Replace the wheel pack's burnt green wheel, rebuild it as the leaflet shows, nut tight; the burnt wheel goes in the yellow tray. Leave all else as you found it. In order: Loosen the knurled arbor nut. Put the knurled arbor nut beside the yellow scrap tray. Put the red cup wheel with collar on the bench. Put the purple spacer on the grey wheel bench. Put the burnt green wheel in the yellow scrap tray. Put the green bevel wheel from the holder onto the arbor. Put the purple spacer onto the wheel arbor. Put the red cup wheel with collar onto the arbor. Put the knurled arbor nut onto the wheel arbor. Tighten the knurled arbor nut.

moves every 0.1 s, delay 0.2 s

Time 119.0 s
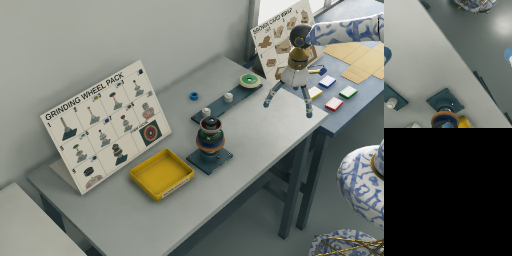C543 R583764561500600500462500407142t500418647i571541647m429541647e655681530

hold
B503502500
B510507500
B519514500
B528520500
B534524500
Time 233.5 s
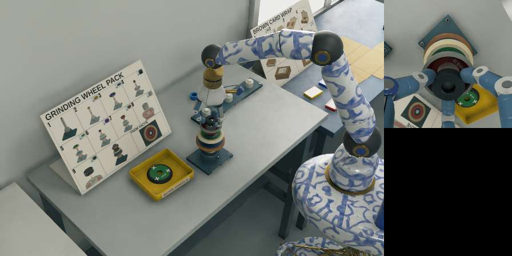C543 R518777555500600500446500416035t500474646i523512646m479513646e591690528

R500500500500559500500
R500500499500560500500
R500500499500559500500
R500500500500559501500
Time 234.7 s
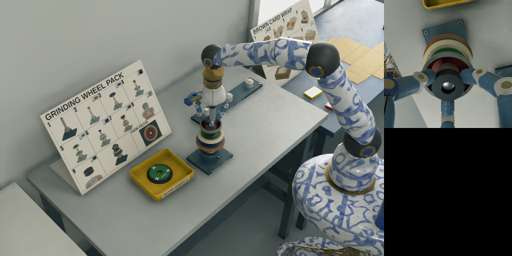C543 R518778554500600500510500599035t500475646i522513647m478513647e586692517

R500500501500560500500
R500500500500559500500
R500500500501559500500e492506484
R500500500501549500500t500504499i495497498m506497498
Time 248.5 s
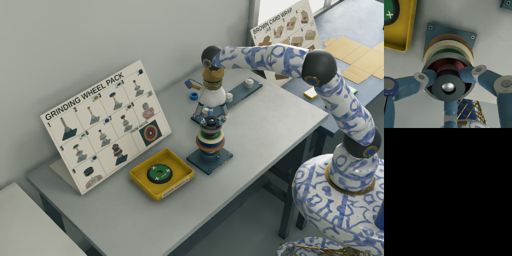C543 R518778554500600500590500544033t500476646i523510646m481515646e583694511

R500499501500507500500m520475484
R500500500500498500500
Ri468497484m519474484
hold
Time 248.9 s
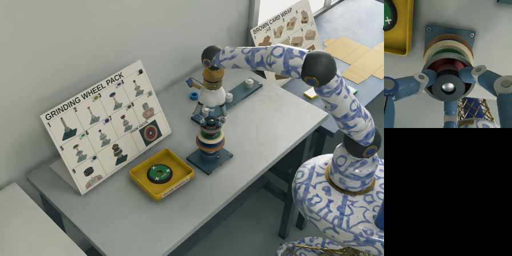C543 R518778554500600500593500536033t500476646i523510646m481515646e583694511

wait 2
R500499500t500512496i482496493m512485493
Rt500501500i498499500m501499500
R500498500t500499500i501500500m499500500
R500497500t500499500i501501500m499500500
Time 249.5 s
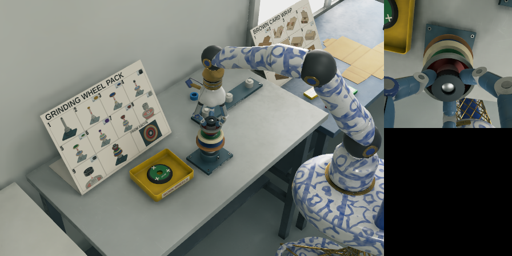C543 R518778555500600500591500541034t500475646i522512646m479515646e583694511

R500490500t500498499i501501499m499500499
R501481500t500501499i499500499m501499499
R501475500t500496500i503502500m496502500
R502472500t500490501i509506501m490504501
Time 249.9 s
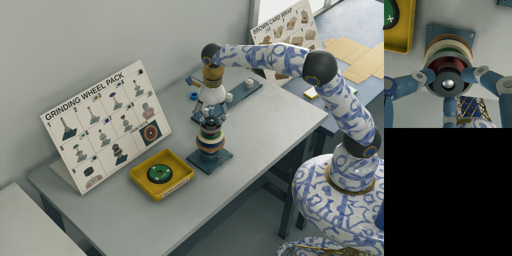C543 R517775554500600500592500540039t500473646i524513646m478516646e584694511

R507471498t500484501i514509501m485507501
R512470496t500481500i516510500m483508500
R518471493t500484500i514509500m485507500
R522472492
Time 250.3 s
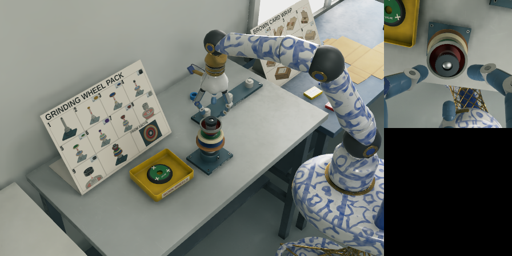C543 R520763554500600500592500540061t500461647i533519647m467520647e588691512

R521476493
R516482495
R508490497t500499500
hold
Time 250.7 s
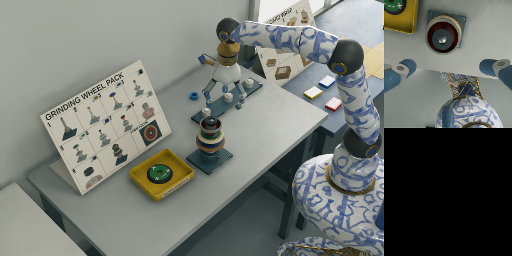C543 R528752551499600500592501540087t500448647i544526647m456526647e599686512

hold
hold
hold
hold
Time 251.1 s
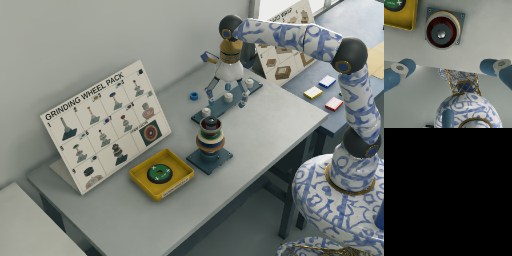C543 R529750550500600500592500540088t500448647i545526647m455526647e601685512

hold
hold
hold
hold
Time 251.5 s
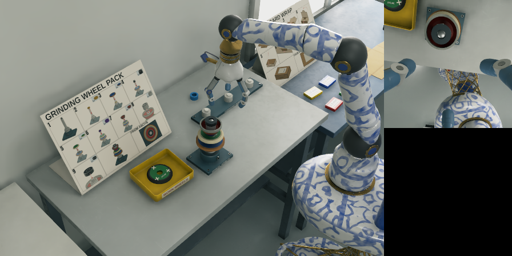C543 R529750550500600500592500540088t500448647i545526647m455526647e601685512

hold
hold
hold
hold
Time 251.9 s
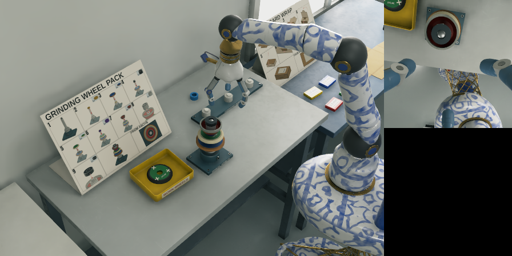C543 R529750550500600500592500540088t500448647i545526647m455526647e601685512

done
